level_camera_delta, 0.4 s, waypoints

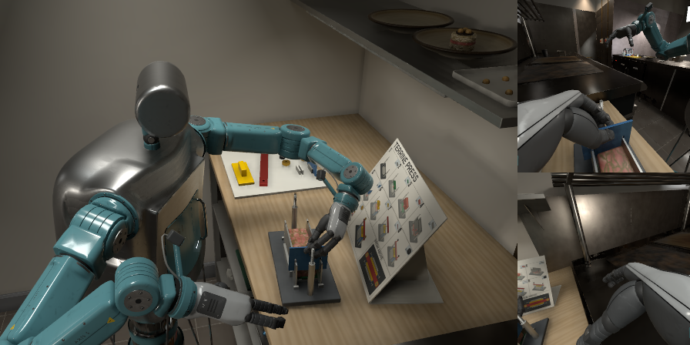R -14 623 623, 41 65 65, 85 0 -53, 96, tips 15 -12 123, 24 105 124, 6 106 125. L 127 765 949, -65 75 -10, -11 3 99, 0, tips 15 -39 124, 24 -54 125, 6 -54 125. Base. Camera 893, 0 50 87, 100 0 0

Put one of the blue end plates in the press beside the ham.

R500500500500500500500t500500500i500500500m500500500 L500520500500500500500t501489496i499506498m499506497 B500500500
